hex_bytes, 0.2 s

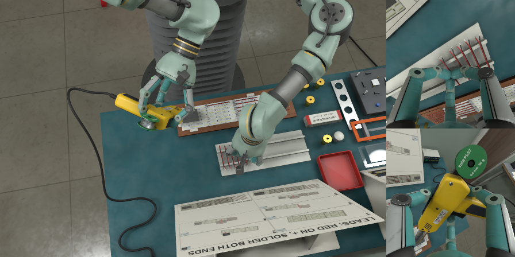R -94 702 328, -41 57 -71, -87 0 50, 63, tips 0 -42 146, 33 18 146, -34 20 146. L 136 935 306, 0 100 0, -99 0 -15, 0, tips 0 9 132, 6 -4 132, -7 -5 132. Base. Camera 951, -2 92 38, 100 2 0

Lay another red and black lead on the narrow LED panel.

800800800800800800A8580080080080080080080080080072184D761802800AACFF8800800800800800800800800800800800800
